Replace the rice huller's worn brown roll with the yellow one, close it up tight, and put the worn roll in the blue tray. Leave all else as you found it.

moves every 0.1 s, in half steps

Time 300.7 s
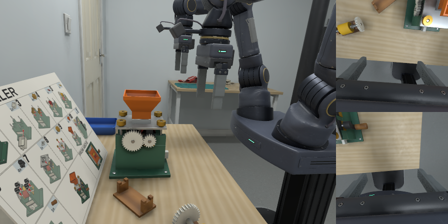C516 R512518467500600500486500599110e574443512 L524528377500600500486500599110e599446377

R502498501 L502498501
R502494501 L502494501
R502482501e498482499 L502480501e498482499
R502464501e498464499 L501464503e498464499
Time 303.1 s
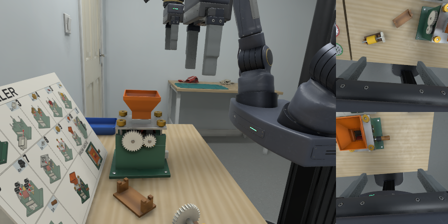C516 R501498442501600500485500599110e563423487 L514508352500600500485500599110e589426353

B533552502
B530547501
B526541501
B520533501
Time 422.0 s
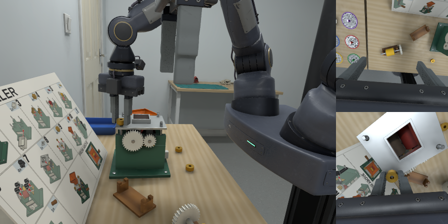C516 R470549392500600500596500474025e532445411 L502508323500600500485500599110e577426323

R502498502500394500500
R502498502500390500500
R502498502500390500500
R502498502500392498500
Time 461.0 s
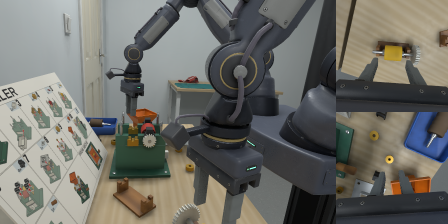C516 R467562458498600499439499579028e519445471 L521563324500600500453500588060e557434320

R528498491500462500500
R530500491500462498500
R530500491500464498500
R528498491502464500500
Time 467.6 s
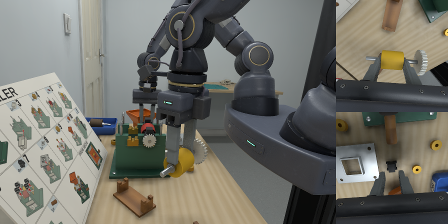C516 R482569453500600500401500486028e520445477 L508548348500600500558500581048e557433323

L481476537500538500500
L481476537500538500500
L483476537502538500500
L483476537502538500500e484510499
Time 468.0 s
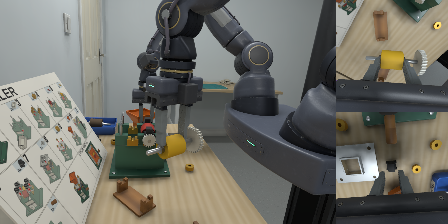C516 R482569453500600500401500486028e520445477 L504544356500600500579500562048e554434324

L481476537500538502500
L481476537500538502500
L481476537500538500500
L481478535500538500500
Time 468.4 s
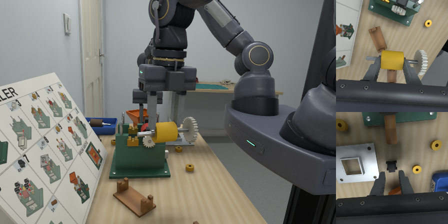C516 R482569453500600500401500486028e520445477 L499539364500600500593500537048e551436325

L483480533500538500500
L483482533500540500500
L483484533500538500500
R502498500 L481486537502538500500
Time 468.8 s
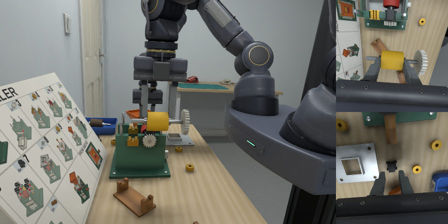C516 R482569453500600500401500486028e520445477 L495536371500600500600500509048e547438327

L480488543502538500500
L478490545500538500500
L478492545500538502500
L478494543500538502500
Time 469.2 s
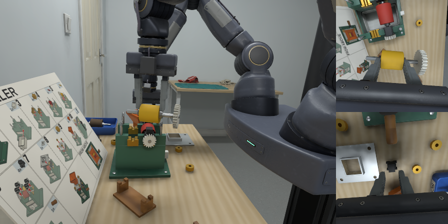C516 R482569453500600500401500486028e520445477 L490534380500600500598500480048e540441330

L480496543500538500500
L479496539500538500500
L479496541500538500500
L479496541500538500500
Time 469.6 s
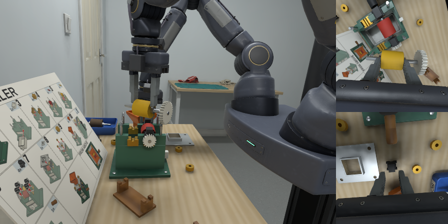C516 R482569453500600500401500486028e520445477 L485534389500600500588500453048e534446335

L479498539500538500500
L481500537502538502500
L485502531502536502500
L487504526500538500500
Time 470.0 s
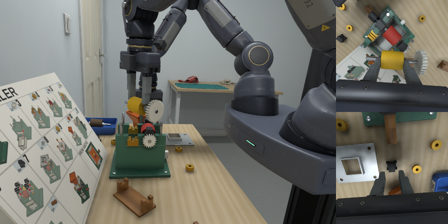C516 R482569453500600500401500486028e520445477 L481534397500600500572500430048e528450340

L489506524500540500500
L489516522500538500500
L491524520500536500500
L493532516500536500500
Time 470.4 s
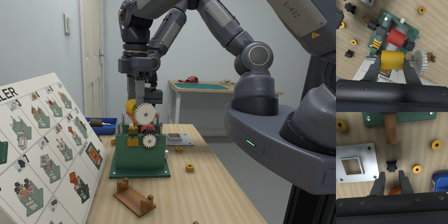C516 R482569453500600500401500486028e520445477 L478537402500600500552500414048e523456343

L494536510500538502500e476536503
L498540504500538500500e478536499
L502538500500534500500
L504530500500528500500
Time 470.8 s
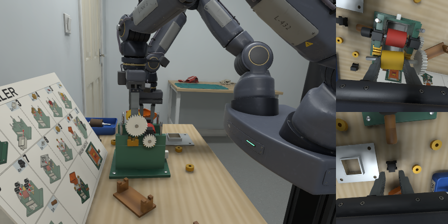C516 R482569453500600500401500486028e520445477 L477547404500600500523500403048e519462344

L504518500500518500500
L502508500500508500500
hold
L502496498
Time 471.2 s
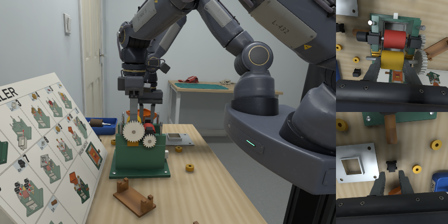C516 R482569453500600500401500486028e520445477 L477550404500600500515500401048e518464344

L502496498500500500500
hold
hold
L502500498
L502506498
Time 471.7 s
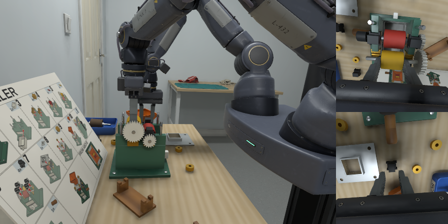C516 R482569453500600500401500486028e520445477 L477550404500600500515500401048e518464344

L502508498
L502508498
L502508500
L502508500
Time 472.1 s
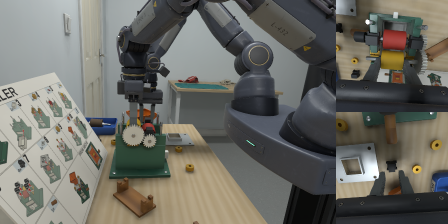C516 R482569453500600500401500486028e520445477 L477553404500600500515500401048e518465344

L502508500
L502508498
L504508498
L504506498
